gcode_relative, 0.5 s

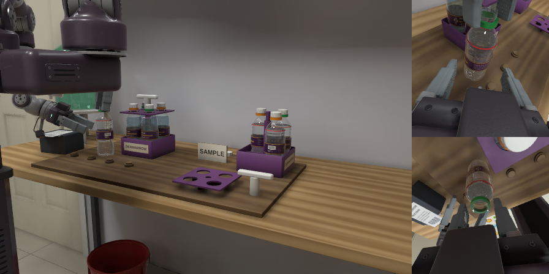R 396 137 188, -18 7 -98, -34 -94 0, 46. L 361 185 118, 48 -77 -42, -85 -53 1, 80. Base. Camera -441 -738 315, 86 47 -20, 48 -88 0

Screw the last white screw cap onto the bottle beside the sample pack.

T1 G91 G1 X1.3 Y-6.6 Z31.0 A0.0 B0.1 C0.8 S45.9
